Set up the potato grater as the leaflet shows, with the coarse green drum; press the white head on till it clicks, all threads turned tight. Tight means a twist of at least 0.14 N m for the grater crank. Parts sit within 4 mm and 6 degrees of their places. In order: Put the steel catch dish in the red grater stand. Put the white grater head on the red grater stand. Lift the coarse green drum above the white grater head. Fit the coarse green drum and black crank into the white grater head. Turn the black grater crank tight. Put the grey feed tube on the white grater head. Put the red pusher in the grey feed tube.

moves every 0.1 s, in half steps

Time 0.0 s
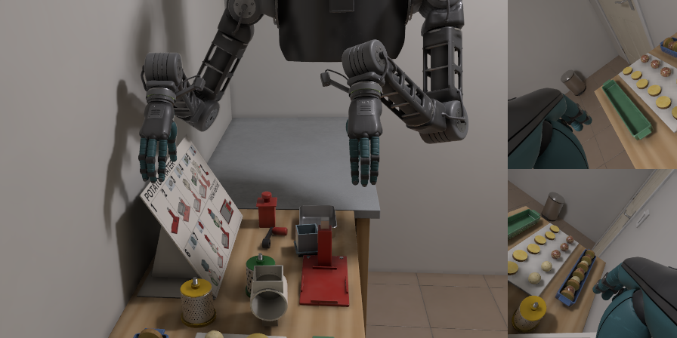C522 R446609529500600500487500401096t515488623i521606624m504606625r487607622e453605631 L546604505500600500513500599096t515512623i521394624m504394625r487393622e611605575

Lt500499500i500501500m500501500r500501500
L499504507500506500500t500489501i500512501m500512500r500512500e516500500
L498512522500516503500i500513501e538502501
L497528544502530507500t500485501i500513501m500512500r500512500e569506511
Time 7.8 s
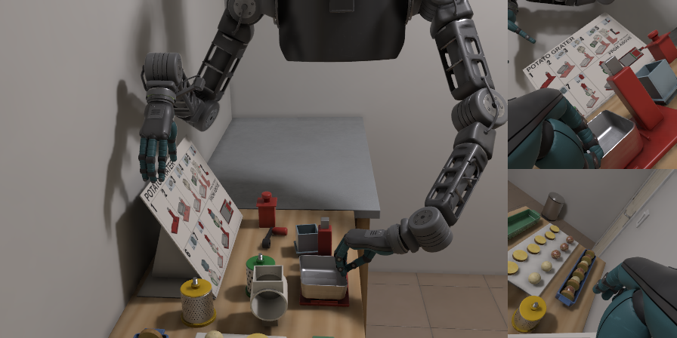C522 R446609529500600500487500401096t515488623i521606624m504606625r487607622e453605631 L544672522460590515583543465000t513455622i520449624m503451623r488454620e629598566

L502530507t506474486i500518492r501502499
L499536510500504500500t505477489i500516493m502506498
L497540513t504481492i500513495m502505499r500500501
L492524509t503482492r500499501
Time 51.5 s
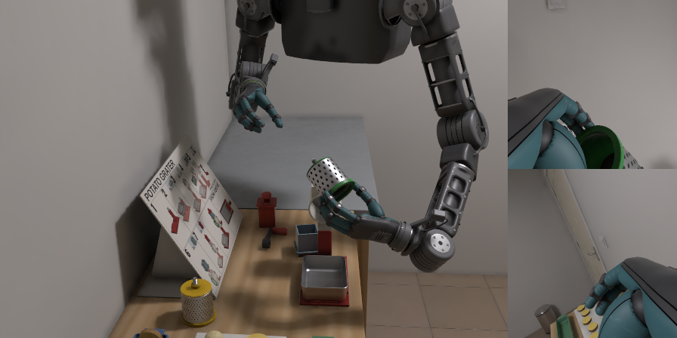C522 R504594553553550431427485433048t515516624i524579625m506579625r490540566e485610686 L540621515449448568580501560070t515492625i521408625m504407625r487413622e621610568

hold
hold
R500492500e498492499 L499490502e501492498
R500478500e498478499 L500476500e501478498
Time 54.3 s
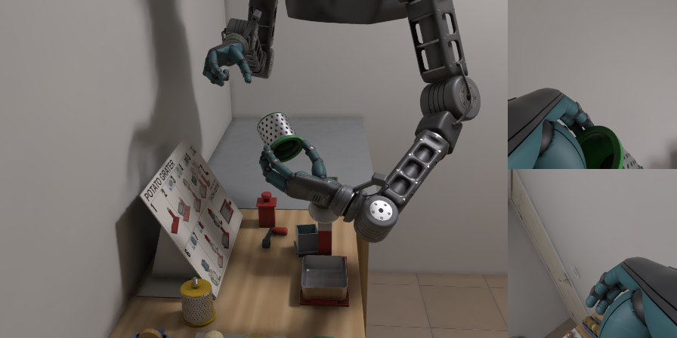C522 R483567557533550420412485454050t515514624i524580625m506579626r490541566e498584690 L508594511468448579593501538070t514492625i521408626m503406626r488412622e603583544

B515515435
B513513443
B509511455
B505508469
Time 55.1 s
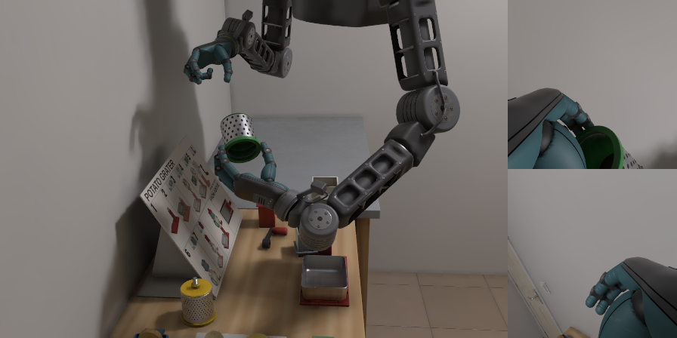C522 R473568562519550415406485470050t515514624i524580625m506579626r490541566e511584691 L490594512482448583598501521070t514492625i521408626m503406626r488412622e586583527

hold
R506518502506496508500t500504500i500497500m500496500 L508500499495506496500
R515540507513492516500t500505500i500498500m500498499 L524506499491512490500
R528570513524486525500t500512499i500495500m500495499r500500498 L545522493484520482500
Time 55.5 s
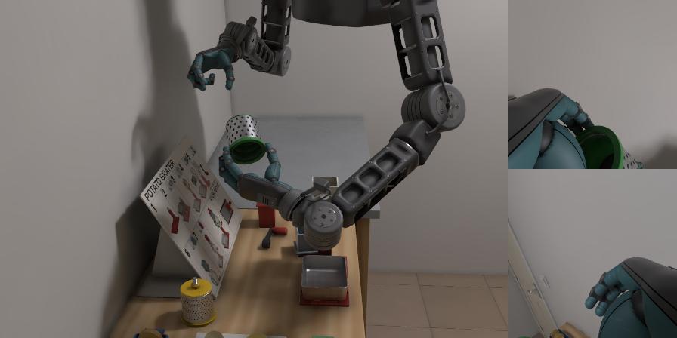C522 R475574563518557420409479465044t515518624i524578625m506577625r490541566e511583693 L493595512485453587599496515070t515492625i521408626m503406626r488412622e588582525

R537592518530480533500t500503500i500498500m500498500r500499500 L559544489478528476500
R543606520530476533500t500510498i500494499m500494499r500500498 L569566482476528475500
R545610521531476528500t500496500i500499500m500501500r500500501e483480536 L571582481475526477500
R546612523531476526500i500501500e484484526 L570590485475522477500
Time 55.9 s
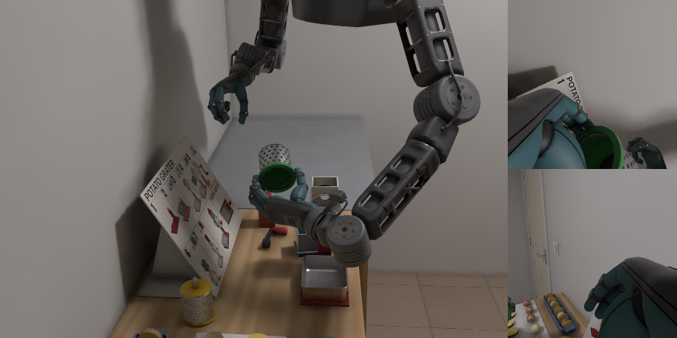C522 R484598569515577438423470444035t515523623i524573625m506574625r490540565e508579702 L508612509496471596598479498070t515492625i521408626m503406626r488412622e591576515

R545612521529476524500m500503501e487490518 L566590487477520478500
R548616524529474521500t500497501 L566592495477518478500
R548618524529474521500 L563592506477518478500
R545622524529474519500 L561588517475516477500
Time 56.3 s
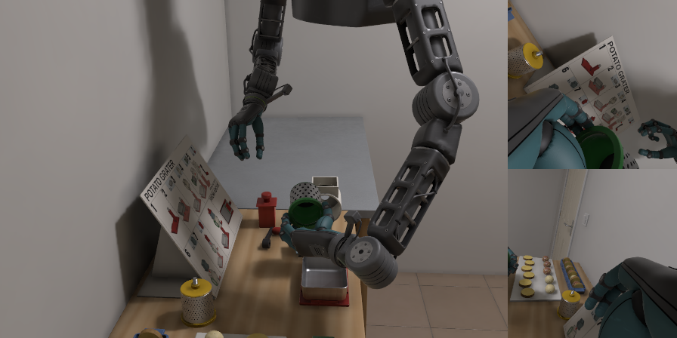C522 R494624575510590459440472425042t515518624i524576625m506576625r490540566e506577704 L522632509505488599592462490070t515492625i521408626m503406626r488412622e589574510

R546624523530472517500 L559578526475516477500
R543626523531472516500e481510476 L546556526480512483500t503464493
R540628523530472514500e479512469 L526532519488508490500
R536626522529472511500 L511516512494504495500
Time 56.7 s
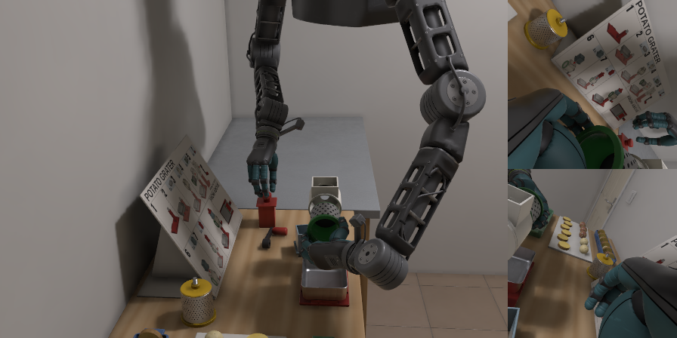C522 R502648580506598479458483411042t515518624i524576625m506576625r490540566e503579699 L531643514512498599587451489070t516492625i521407626m503406626r488412622e592573510

R533616520528474510500
R523588514522480508500 L502500501498500499500
R514556509515486504500
R507528504
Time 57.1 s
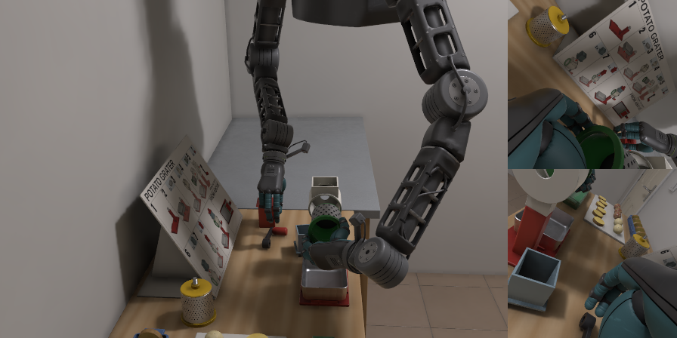C522 R508669584502600496474496403042t515518624i524576625m506576625r490540566e502582691 L531644515512500599586450489070t516492625i521407626m503406626r488412622e593573510

R502510501503498500500
R502502501
hold
hold
hold
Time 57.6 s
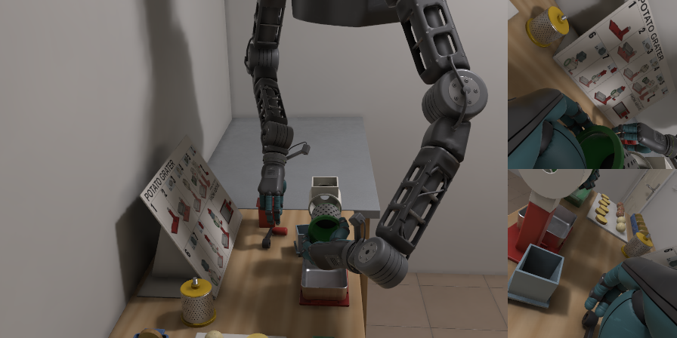C522 R508669584502600497474497403042t515518624i524576625m506576625r490540566e501582691 L531644515512500599586450489070t516492625i521407626m503406626r488412622e593573510

R504508508 L499500507506500499500t500464493
R506518518 L498498514510498501500
R508532530 L499498520513498500500
R509540533500498500500 L500500518513500500500
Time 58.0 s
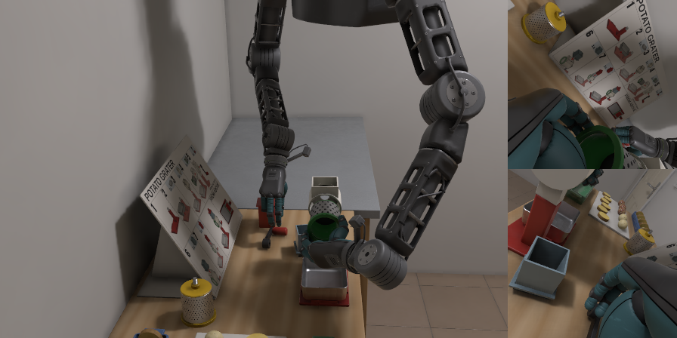C522 R509673588502600496474497403042t515518624i524576625m506576625r490540566e503582692 L531643517511494599586451487070t515492625i521407626m503406626r488412622e592574512

R510546526 L499502517511500499500
R504546514 L500504516508500499500
R503536503 L501504508
R500524500 L500506503
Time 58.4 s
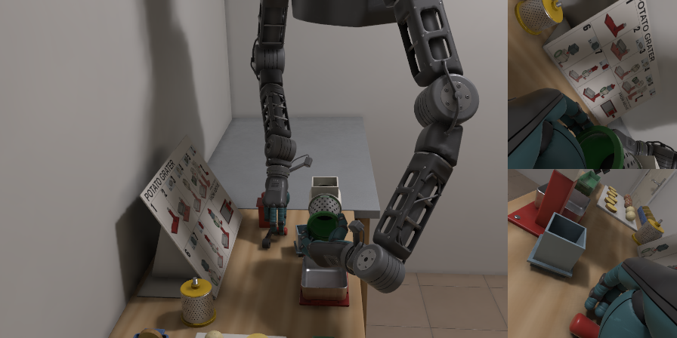C522 R511682591502600497475497403042t515518624i524576625m506576625r490540566e507583691 L531644520512488599586451484070t515492625i521407626m503406626r488412622e590576513

L500506500
L502504501
R500500500 L502498504493500499500
L501492506486500501500e544484495
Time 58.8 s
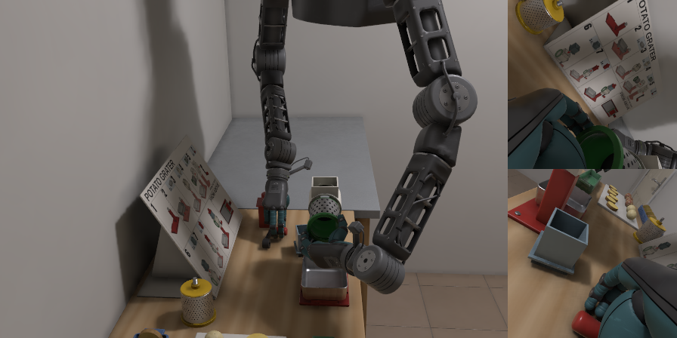C522 R510684591502600497475497403042t515518624i524576625m506576625r490540566e507583690 L531644520512490599586451485070t515492625i521408626m503407626r488412622e591575513

L502488510483500502500
L500486513486500501500
L500492513492500501500
hold
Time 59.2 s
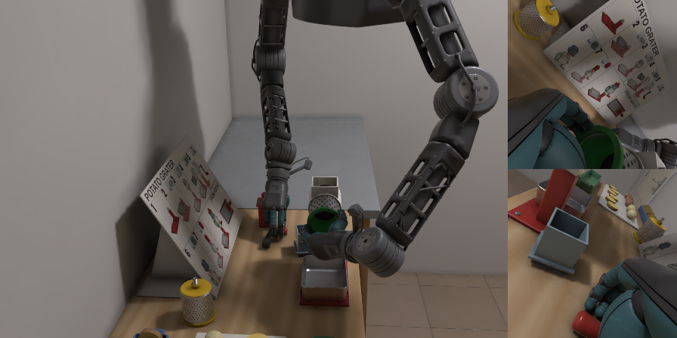C522 R510684591502600497475497403042t515518624i524576625m506576625r490540566e507584690 L532642522512500599586451490070t515492625i521408626m503407626r488412622e600572512

hold
hold
Rt500506500i500496500m500495500
hold
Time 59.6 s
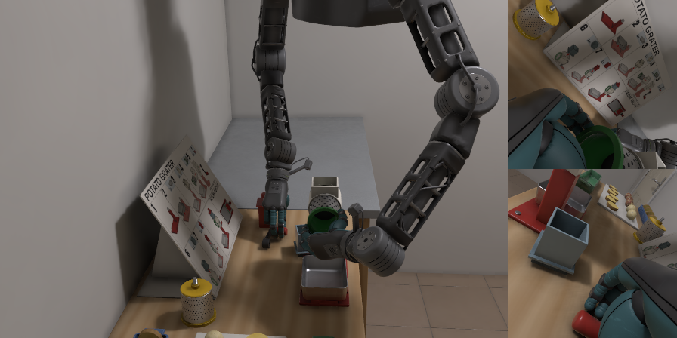C522 R510684591502600497475497403037t515521625i524574625m506573625r490540566e507584690 L532642522512500599586451490070t515492625i521408626m503406626r488412622e600572512

Ri500496500m500495500
Rt500504500i500496500m500495500
Rt500504500i500496500m500495500
Rt500504500i500496500m500495500
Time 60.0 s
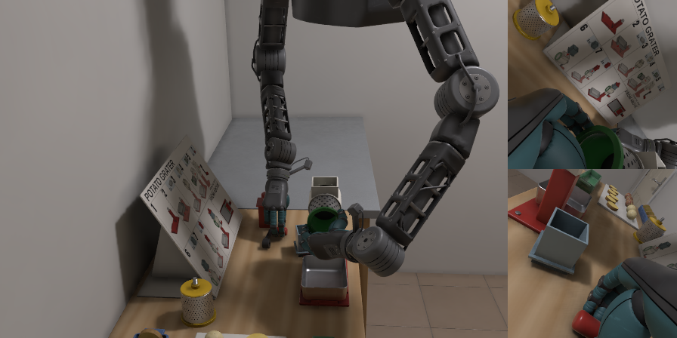C522 R510684591502600497475497403026t515526625i524569625m506567625r490540566e507584690 L532642522512500599586451490070t515492625i521408626m503406626r488412622e600572512

Rt500504500i500496500m500495500 Lt499464492
Rt500505500i500496500m500495500
Ri500496500m500494500
Rt499500499i500496500m500500499
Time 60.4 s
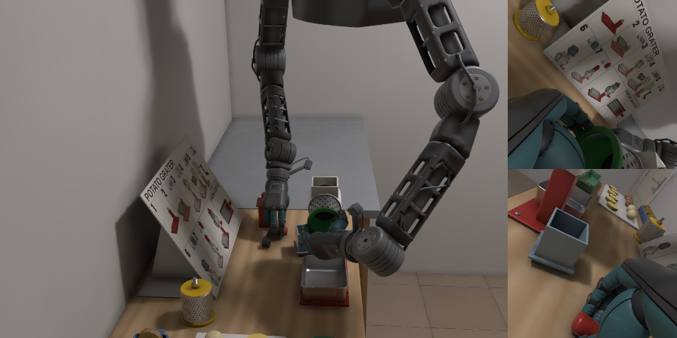C522 R510683591502600497475497403020t515529625i524564625m507563626r490540566e507584690 L531642522512500599586451490070t514492624i521408626m503406626r488412622e600572512

Rt500502499i500501500m500498499
Rt501516496i499495499m499493497r500500499
Rt503529490i498489496m499486494r500500497
Rt504536485i498483494m499482492 Lt502464493
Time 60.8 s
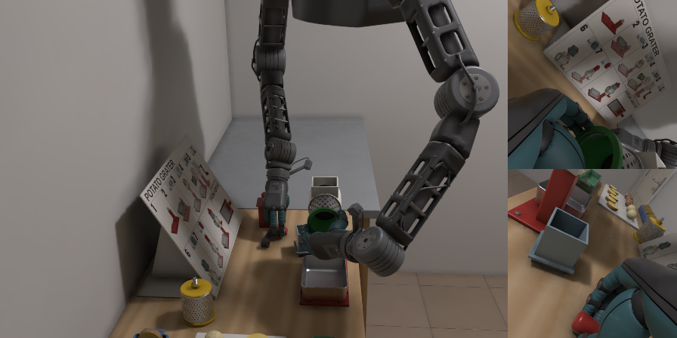C522 R510684591502600497475497403017t516531624i523564625m506563625r490540564e507584690 L531642522512500599586451490070t514492624i521408626m503406626r488412622e600572512

R500498500r500500497 L500500503
R500490500m499482491r500500497 L502498510
R501478498 L502498520
R503458497500492503500r500500497e470490514 L504500532
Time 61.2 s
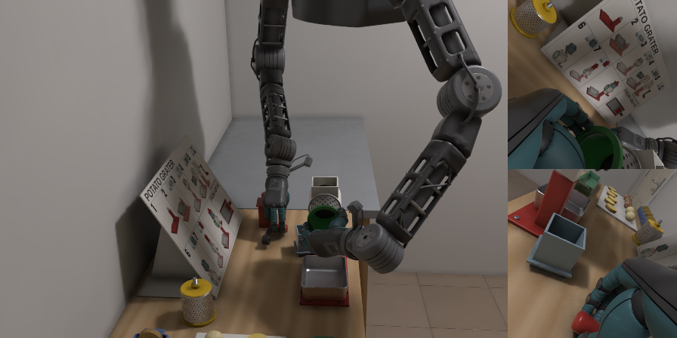C522 R511680591502600497476497403017t516531624i524564625m507563625r490540561e507583691 L532642525512500599586451490070t514492624i521408626m503406626r488412622e601572513

R507438495501482506500 L507500542
R515422494504468511500r500501497 L504500545
R528416492506454515500 L505500544
R532416493507444519500 L503500534
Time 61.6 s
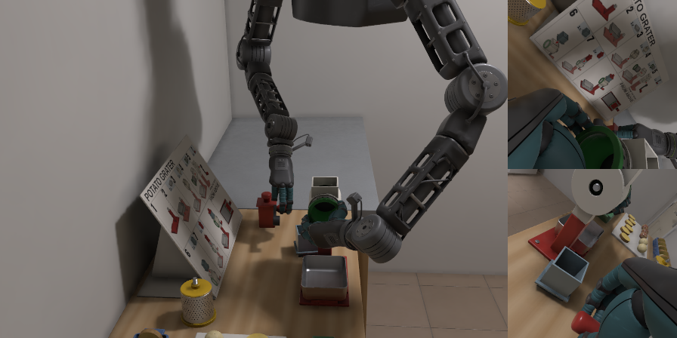C522 R514663590493600498503499400017t516531624i524564625m507563625r490541558e494579694 L533642534512500599586451490070t514492624i521408626m503407626r488412622e606572517

R537420497510440519500r500501498 L502502525
R540426499513440519500 L502502517t503463493
R540430499514440517500e433486452 L501502511
R541436498517440517500e439490439 L502500507
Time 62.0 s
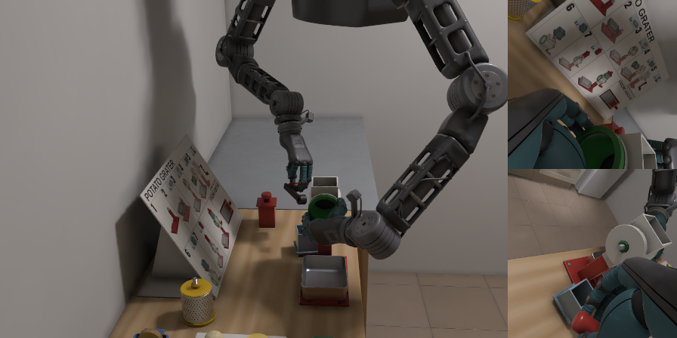C522 R522648590478598501546511412017t516531624i524564625m507563625r490542556e480576688 L533642537512500599586451490070t515493624i521408626m503407626r488413622e608572518

R538440495519442518500e452494426 Lr501504500
R538446492522442518500 L501502506
R534450487523442516500
R529452480526444516500
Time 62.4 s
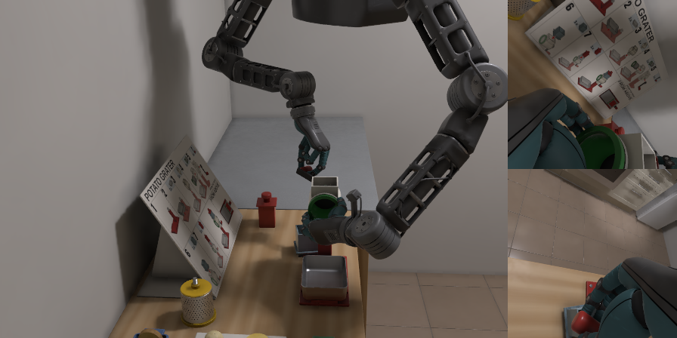C522 R529636588464593503575531442017t516531624i524564625m507563625r490542556e471574671 L533642537512500599586451490070t516493624i521408626m503407626r488413622e608572518

R526454475528446516500
R520460467530448514500
R514464465528452513500
R509472471522464511500
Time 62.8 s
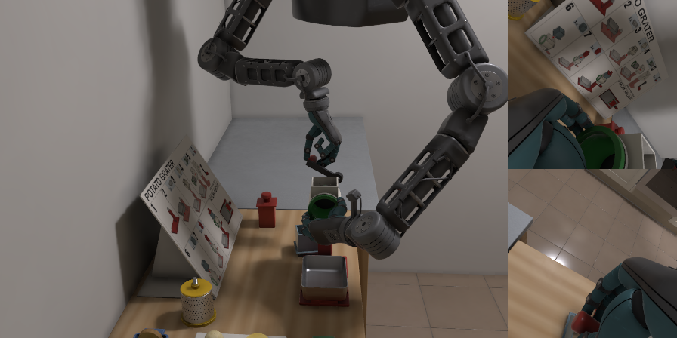C522 R532628581452588505586548481017t516531624i524564625m507563625r490542556e471572646 L533642537512500599586451490070t516493624i521408626m503407626r488413622e608572518

R505482478515478507500 Lt500463493i499520499m501511499
R502492488507490504500
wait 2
R500500500
hold
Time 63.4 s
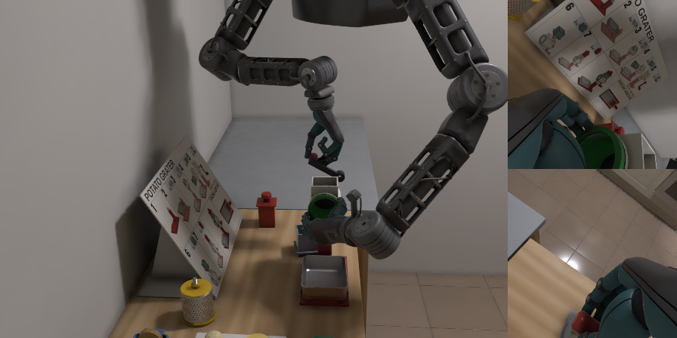C522 R533626579450586506586551489017t516531624i524564625m507563625r490542556e472571638 L533642537512500599586451490070t516493624i521408625m504407626r488413622e608572518

hold
Ri497483494m499482492r500501500
hold
R500500503
hold
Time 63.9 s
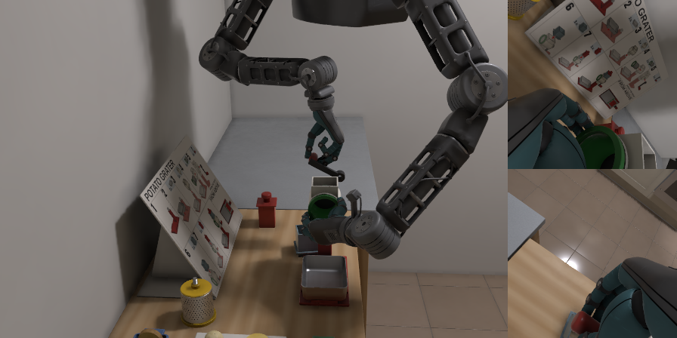C522 R533626579450586506586551489017t516531624i524563625m508563626r490543556e472571638 L533642537512500599586451490070t516493624i521408625m504407626r488413622e608572518

hold
hold
R491506498500498500500
R484512494499498502500
R476516488
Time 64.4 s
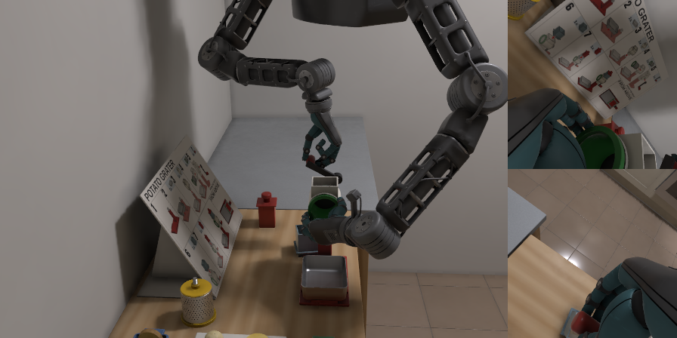C522 R531628578449586505585551490017t516531624i524563625m508563626r490543556e472571639 L533642537512500599586451490070t516493624i521408625m504407625r488413622e608572518

R474518484497498500500
R470520483
R469522484497498500500
R474518484497498503500
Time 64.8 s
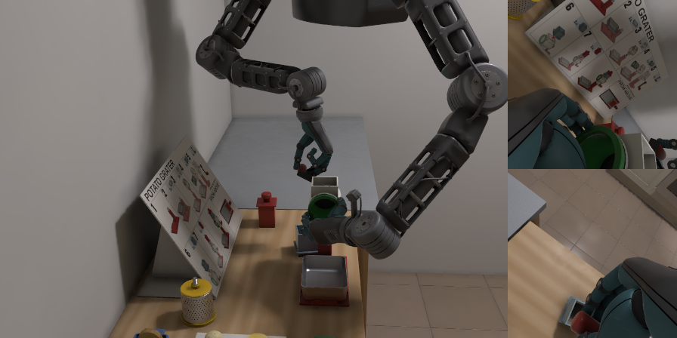C522 R524632574449586503585551490017t516531624i524563625m508563626r490543556e470570639 L533642537512500599586451490070t516493624i521408625m504407625r488413622e608572518

R482512485496500502500 Lt499463493i499520500r501503500
R492506488497502500500
R495502491497504500500
R499498494497506500500
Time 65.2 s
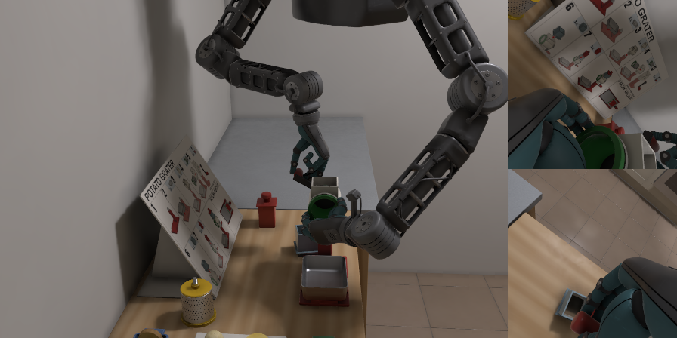C522 R522633571448585502585552487017t516531624i524563625m508563626r490543556e470569639 L533642537512500599586451490070t515493624i521408626m504407625r488413622e608572518

R497498500496508502500
R499498502
R502498501
R503498500t506534484
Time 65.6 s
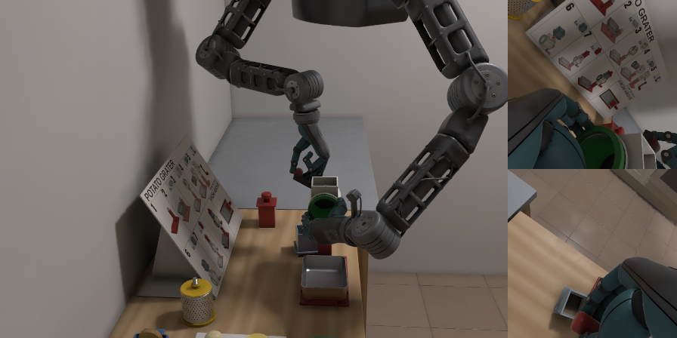C522 R523633571448585503584552484017t515531624i524563625m508563626r490543556e470570639 L533642537512500599586451490070t515493624i521408626m504407625r488413622e608572518

R504500501
R503504503498502499500
hold
R497504500500500500500
